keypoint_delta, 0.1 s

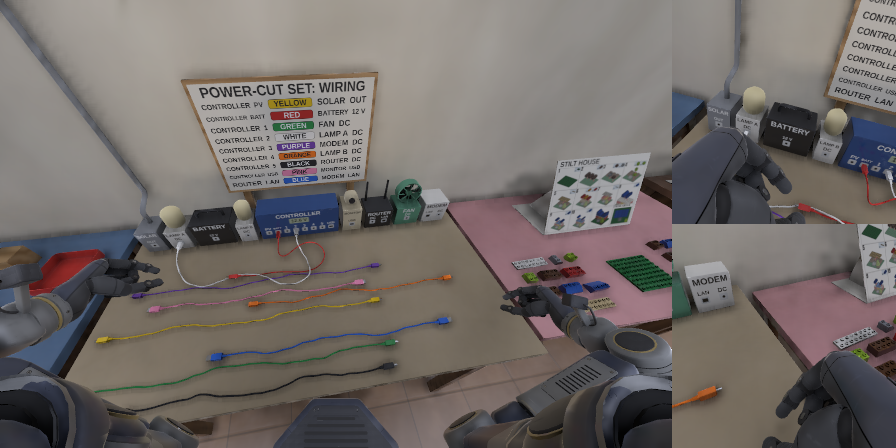R 455 572 266, -47 82 34, 59 0 81, 9, tips 15 29 124, 15 64 126, 6 43 74, -10 40 66, -22 39 59. L -382 411 247, 56 70 45, 62 0 -78, 9, tips 15 -30 124, 15 -64 126, 7 -44 74, -10 -40 66, -21 -39 59. Base. Head 0 46. Camera 673, 0 72 70, 100 0 0

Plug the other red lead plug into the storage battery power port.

R499499500504501503498501496t500500500i499499500m500500499r500500500l500500500 L499500500503500496498500504t501500500i500500500m500500500r500500500l500500500 B500545538
